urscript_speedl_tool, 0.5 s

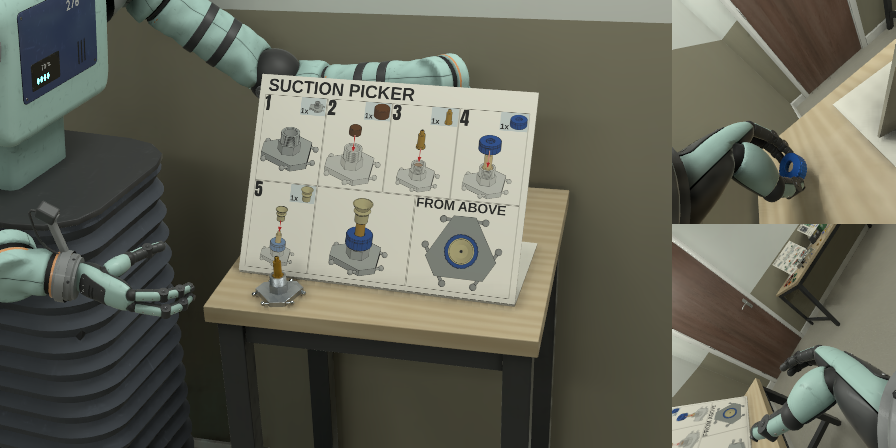R -240 682 1235, 85 -1 52, 49 37 -79, 71, tips 13 -3 105, 20 79 106, 5 82 105. L 226 778 1645, -3 100 -1, -100 -3 10, 27, tips 13 -19 104, 20 -58 105, 6 -58 105. Base. Camera 827, -2 45 89, 100 5 0

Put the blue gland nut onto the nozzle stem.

speedl(in_tool([-0.008, 0.001, 0.047, 0.38, -0.58, -0.16]), a=5) # right
rq_move(111) # right
set_thumb([0.000, 0.023, 0.000]) # right
set_index([0.000, -0.011, 0.000]) # right
set_middle([0.000, -0.018, 0.000]) # right
speedl(in_tool([0.023, 0.202, -0.091, -0.19, 0.24, 0.12]), a=5) # left
rq_move(217) # left
set_thumb([0.000, 0.000, 0.000]) # left
set_index([0.000, 0.000, 0.000]) # left
set_middle([0.000, 0.000, 0.000]) # left
set_base([0.000, 0.000, 0.000])
